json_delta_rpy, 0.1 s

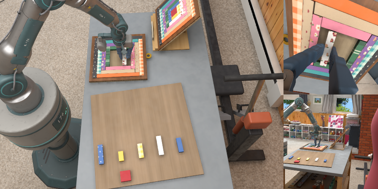R 400 361 34, -2 5 -100, -98 -21 1, 20. Base. Camera 693 -458 1163, -12 47 -88, 98 18 -4

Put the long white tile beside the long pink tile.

{"arm": {"position": {"x": -0.1, "y": 0.1, "z": -4.0}, "rotation": {"roll": -1.0, "pitch": -0.1, "yaw": 0.0}, "grip": 0.15}}
